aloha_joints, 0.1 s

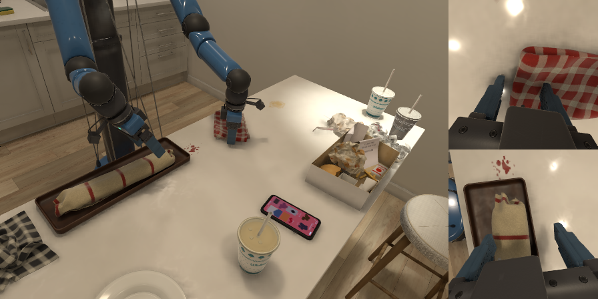R joints 17 31 83 30 -108 -99, 623 -273 1026, 19 44 -88, 98 -1 21, 94. L joints -17 52 32 -2 -88 -122, 665 50 938, -5 6 -100, -65 75 8, 58. Torso joints 758. Base. Camera 1194 -635 1560, -49 61 -63, 73 68 9
[-0.292, 0.912, 0.559, -0.042, -1.533, -2.131, 0.62, 0.300, 0.539, 1.443, 0.519, -1.878, -1.721, 1.00, 0.758, 0.000, 0.000, 0.000]

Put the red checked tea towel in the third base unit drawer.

[-0.292, 0.914, 0.539, -0.042, -1.516, -2.130, 0.62, 0.300, 0.539, 1.443, 0.519, -1.878, -1.721, 1.00, 0.758, 0.000, 0.000, 0.000]
